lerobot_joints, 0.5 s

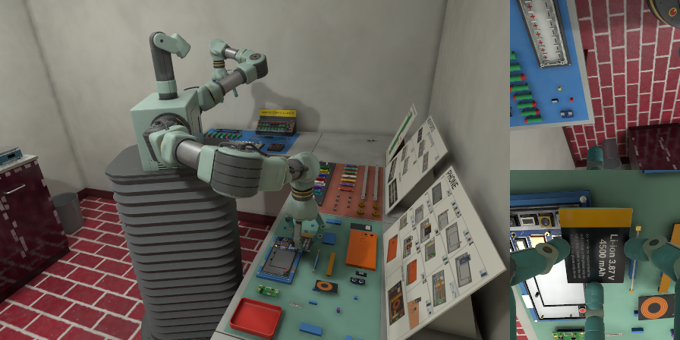R joints 101 59 -118 117 -118 83 -90, 423 -311 859, 1 0 -100, 56 -83 0, 49, tips 0 -33 147, 31 19 147, -25 14 146. L joints 110 24 63 107 21 128 87, 164 588 1123, 0 0 -100, 0 -100 0, 142, tips 0 82 147, 71 -41 147, -71 -41 147. Torso joints 344. Base. Camera 281 -1075 1450, 2 91 -42, 100 -4 -6
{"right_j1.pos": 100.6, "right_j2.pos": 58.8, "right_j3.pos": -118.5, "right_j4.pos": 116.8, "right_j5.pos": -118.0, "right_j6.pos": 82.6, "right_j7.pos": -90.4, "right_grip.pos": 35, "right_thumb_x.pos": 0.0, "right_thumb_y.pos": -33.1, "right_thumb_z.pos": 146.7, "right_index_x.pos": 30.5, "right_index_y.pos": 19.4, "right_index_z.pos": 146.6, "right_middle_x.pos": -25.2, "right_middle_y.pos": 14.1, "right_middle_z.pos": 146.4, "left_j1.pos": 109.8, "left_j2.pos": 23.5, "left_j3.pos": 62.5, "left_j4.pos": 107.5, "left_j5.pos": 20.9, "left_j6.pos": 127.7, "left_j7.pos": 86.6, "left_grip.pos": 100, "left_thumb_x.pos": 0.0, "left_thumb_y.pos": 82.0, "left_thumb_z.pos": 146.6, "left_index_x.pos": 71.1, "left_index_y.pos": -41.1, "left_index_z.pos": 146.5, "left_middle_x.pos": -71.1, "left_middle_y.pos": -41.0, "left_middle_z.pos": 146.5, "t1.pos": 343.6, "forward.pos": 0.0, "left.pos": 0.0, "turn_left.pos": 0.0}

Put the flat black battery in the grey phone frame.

{"right_j1.pos": 101.3, "right_j2.pos": 71.0, "right_j3.pos": -122.4, "right_j4.pos": 127.2, "right_j5.pos": -124.9, "right_j6.pos": 83.0, "right_j7.pos": -93.3, "right_grip.pos": 24, "right_thumb_x.pos": 0.0, "right_thumb_y.pos": -26.9, "right_thumb_z.pos": 145.2, "right_index_x.pos": 23.5, "right_index_y.pos": 13.7, "right_index_z.pos": 144.3, "right_middle_x.pos": -20.0, "right_middle_y.pos": 11.3, "right_middle_z.pos": 144.7, "left_j1.pos": 109.6, "left_j2.pos": 23.4, "left_j3.pos": 62.6, "left_j4.pos": 107.3, "left_j5.pos": 20.9, "left_j6.pos": 127.9, "left_j7.pos": 86.7, "left_grip.pos": 100, "left_thumb_x.pos": 0.0, "left_thumb_y.pos": 82.0, "left_thumb_z.pos": 146.6, "left_index_x.pos": 71.1, "left_index_y.pos": -41.1, "left_index_z.pos": 146.5, "left_middle_x.pos": -71.1, "left_middle_y.pos": -41.0, "left_middle_z.pos": 146.5, "t1.pos": 343.6, "forward.pos": 0.1, "left.pos": 0.2, "turn_left.pos": 0.0}
